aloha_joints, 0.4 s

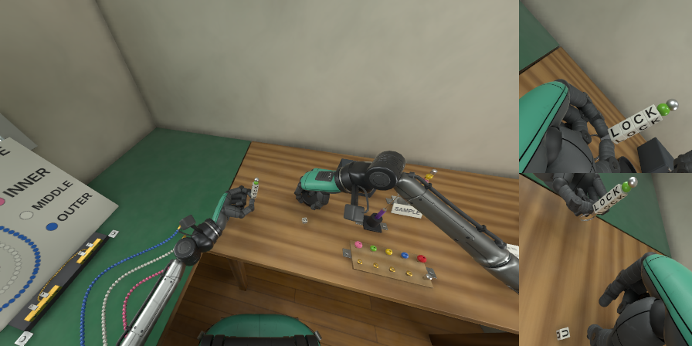R joints 25 51 -26 127 61 -70 -11, 429 -137 864, 7 -1 -100, 56 83 3, 12, tips 15 27 124, 16 66 126, 6 43 74, -10 41 66, -21 39 59. L joints -10 13 -16 112 93 -19 5, 452 13 858, 26 -97 0, -97 -26 1, 0, tips 18 -36 106, 19 -56 108, 6 -44 66, -10 -42 58, -21 -41 53. Torso joints 230. Base. Head 0 38. Camera 147 0 1281, 69 0 -72, 0 -100 0
[-0.173, 0.224, -0.273, 1.960, 1.617, -0.328, 0.082, 0.00, 0.018, -0.036, 0.106, 0.019, -0.056, 0.108, 0.006, -0.044, 0.066, -0.010, -0.042, 0.058, -0.021, -0.041, 0.053, 0.441, 0.891, -0.450, 2.210, 1.063, -1.216, -0.199, 0.13, 0.015, 0.027, 0.124, 0.016, 0.066, 0.126, 0.006, 0.043, 0.074, -0.010, 0.041, 0.066, -0.021, 0.039, 0.059, 0.230, 0.000, 0.000, 0.000, 0.001, 0.663]

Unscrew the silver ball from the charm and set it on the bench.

[-0.173, 0.225, -0.274, 1.961, 1.614, -0.327, 0.085, 0.00, 0.018, -0.040, 0.104, 0.019, -0.053, 0.106, 0.006, -0.044, 0.067, -0.010, -0.042, 0.058, -0.021, -0.041, 0.052, 0.523, 0.815, -0.453, 2.308, 0.857, -1.419, 0.281, 0.12, 0.015, 0.027, 0.124, 0.015, 0.065, 0.125, 0.006, 0.043, 0.074, -0.010, 0.040, 0.066, -0.021, 0.039, 0.058, 0.230, 0.000, 0.000, 0.000, 0.002, 0.663]
